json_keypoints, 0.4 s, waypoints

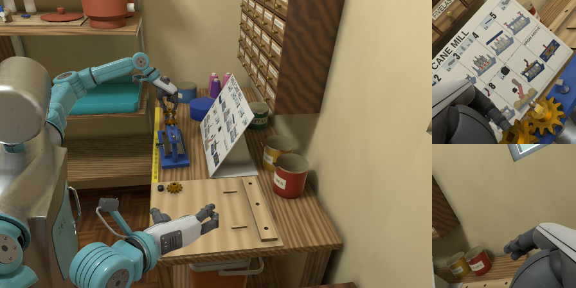R 443 -197 1148, 17 90 -40, 98 -18 2, 96, tips 15 -12 123, 21 106 124, 4 106 125. L 483 551 1015, 1 0 -100, -96 28 -1, 10, tips 16 -30 124, 16 -64 125, 6 -45 62. Base. Camera 393 -677 1616, 20 82 -54, 98 -22 3
{"right": {"points": [422.9, -305.5, 1195.9, 386.3, -187.2, 1146.7, 500.4, -207.7, 1149.1], "thumb": [15.0, -12.0, 123.1], "index": [21.2, 105.6, 124.3], "middle": [4.0, 106.3, 125.3]}, "left": {"points": [481.3, 551.0, 1134.7, 468.3, 555.1, 1014.5, 497.0, 546.7, 1014.8], "thumb": [16.1, -29.6, 124.3], "index": [16.1, -64.1, 125.4], "middle": [6.4, -44.9, 62.4]}, "base": [0.0, 0.0, 0.000]}

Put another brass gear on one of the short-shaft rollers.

{"right": {"points": [422.9, -305.6, 1195.9, 386.2, -187.3, 1146.7, 500.3, -207.8, 1149.1]}, "left": {"points": [481.3, 551.1, 1118.7, 473.1, 553.8, 998.6, 492.2, 548.0, 998.8], "thumb": [17.9, -45.0, 120.1], "index": [17.8, -49.8, 121.0], "middle": [6.4, -43.9, 63.2]}, "base": [0.0, 0.1, 0.000]}
